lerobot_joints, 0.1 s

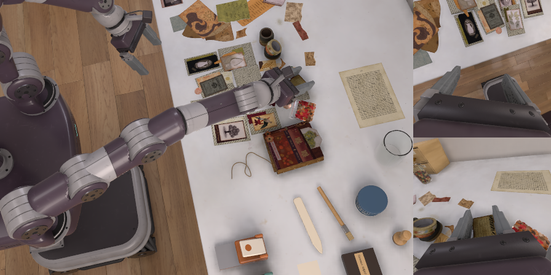R joints -16 81 -13 40 30 10 148, 807 50 29, 83 33 -46, 37 -93 -1, 46. L joints 15 -1 11 126 37 32 107, 405 205 72, 36 -24 -90, -49 -87 4, 94. Torso joints 460. Camera 505 -533 1142, 1 39 -92, 98 -21 -8
{"right_j1.pos": -16.3, "right_j2.pos": 81.1, "right_j3.pos": -13.1, "right_j4.pos": 40.5, "right_j5.pos": 30.5, "right_j6.pos": 10.1, "right_j7.pos": 147.9, "right_grip.pos": 49, "left_j1.pos": 14.8, "left_j2.pos": -1.2, "left_j3.pos": 10.6, "left_j4.pos": 126.0, "left_j5.pos": 37.4, "left_j6.pos": 32.5, "left_j7.pos": 106.8, "left_grip.pos": 100, "t1.pos": 459.7}

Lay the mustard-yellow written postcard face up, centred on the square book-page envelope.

{"right_j1.pos": -16.8, "right_j2.pos": 77.8, "right_j3.pos": -12.7, "right_j4.pos": 44.5, "right_j5.pos": 31.6, "right_j6.pos": 9.0, "right_j7.pos": 146.9, "right_grip.pos": 48, "left_j1.pos": 14.8, "left_j2.pos": -1.2, "left_j3.pos": 10.7, "left_j4.pos": 126.1, "left_j5.pos": 37.4, "left_j6.pos": 32.5, "left_j7.pos": 106.7, "left_grip.pos": 100, "t1.pos": 459.7}
